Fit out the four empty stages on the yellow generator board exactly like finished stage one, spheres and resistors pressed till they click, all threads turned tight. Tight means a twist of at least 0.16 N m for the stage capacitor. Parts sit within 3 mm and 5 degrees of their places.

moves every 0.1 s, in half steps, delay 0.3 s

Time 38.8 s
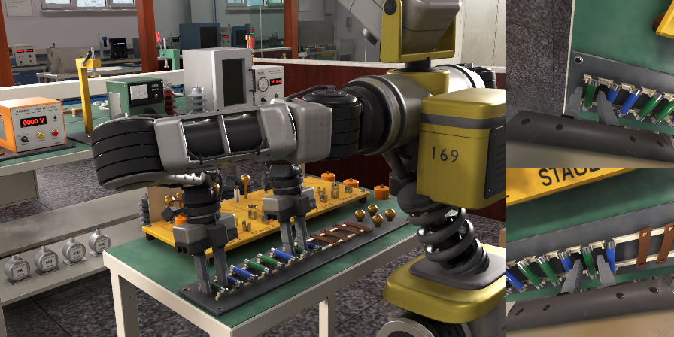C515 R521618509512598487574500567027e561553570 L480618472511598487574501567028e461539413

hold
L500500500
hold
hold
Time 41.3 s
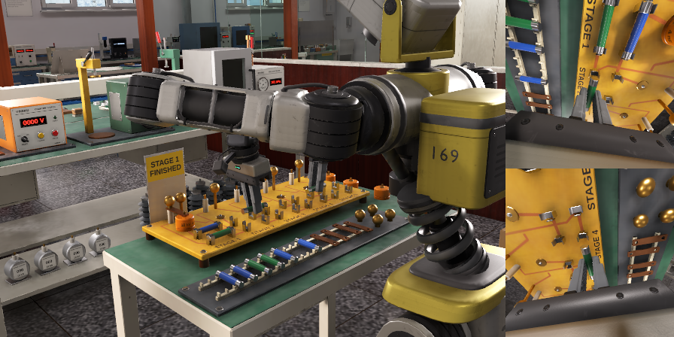C515 R538605572487598488569500427013e615544592 L500605537513599511436500576013e459530470

hold
hold
R500500500
hold
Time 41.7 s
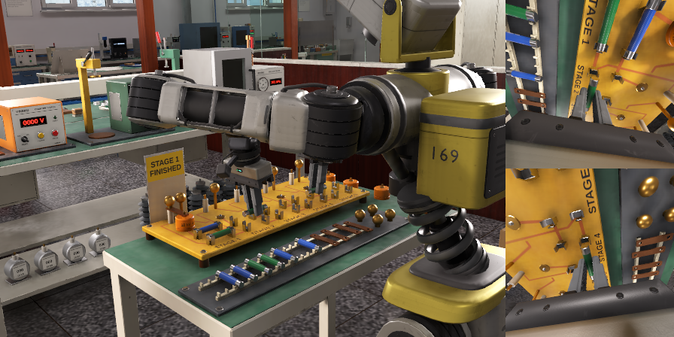C515 R538606573487598488567500426013e616544592 L500606538512599512433500574013e459530472

hold
R500512500 L500510500
R500522500 L501520498
R500522500 L501522498
R500518500 L500518500
R500516500 L500516500
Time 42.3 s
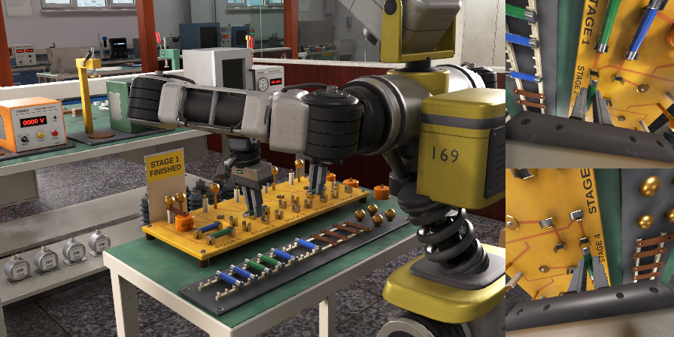C515 R538607573487598488567500426013e616545592 L500607538512599512433499574013e459531472

R500516500 L500518500
R500520500 L500520500
R500526500500500500500 L498524499498500499500
L498522499
